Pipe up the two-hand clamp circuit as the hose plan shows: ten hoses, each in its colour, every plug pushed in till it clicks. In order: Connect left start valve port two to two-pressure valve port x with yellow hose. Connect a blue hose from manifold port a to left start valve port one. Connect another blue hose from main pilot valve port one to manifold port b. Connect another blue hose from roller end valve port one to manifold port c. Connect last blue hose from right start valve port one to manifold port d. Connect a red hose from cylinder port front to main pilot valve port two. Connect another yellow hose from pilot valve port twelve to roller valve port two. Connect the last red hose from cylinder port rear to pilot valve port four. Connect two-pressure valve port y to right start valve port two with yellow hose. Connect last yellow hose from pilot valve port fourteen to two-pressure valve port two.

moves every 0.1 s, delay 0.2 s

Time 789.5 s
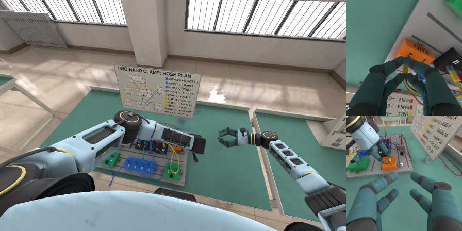C554 R572656328414543528531500595022t519481631i519519631m481519631r481481631e609596246 L521671321486591538406500466000t518505632i519494633m481494632r481511632e460588303

L498498500
L498498499t500496498i500509495m500508496r500490496
Lt500504499i500498497m500498498r500498498
Lt500509499i500492498m500492498r500504498
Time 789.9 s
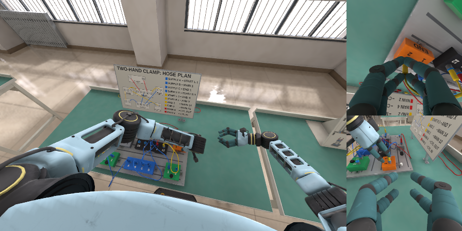C554 R572656327414543528531500595022t519481631i519519631m481519631r481481631e609596245 L520670320486592537406500466000t518506632i519494633m481493633r481511633e458587302

Lt500509499i500491498m500491498r500505498
Lt500506500r500505498
Li500496500m500496500r500503500
Lm500499500r500501500
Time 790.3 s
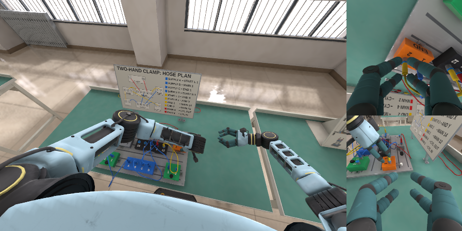C554 R572656327414543528531500595022t519481631i519519631m481519631r481481631e609596245 L520670320486592536406500466012t518514631i519486631m481485631r481515631e458587302

R498498498 L499498499
R498491495 L500490497
R498480490 L501481494t500507500i500494500m500494500r500506500
R498465482e522480476 L501469491t500519500i500482500m500482500r500518500
R497452476e528471469 L502462489t500518500i500482500m500482500r500518500
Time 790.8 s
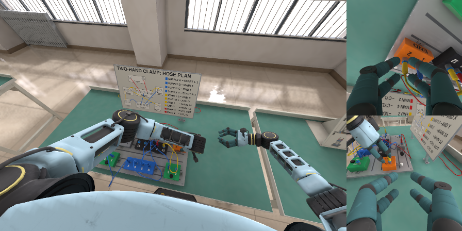C554 R572654326414543528531500595022t519481631i519519631m481519631r481481631e611594242 L521668320487592536406500466014t518515631i519485631m481485631r481515631e458586303

R497444471e530463467 L502462491
R496444471 L501468493r500507500
R496453476 L500471497
R496465483 L498473498r500501500
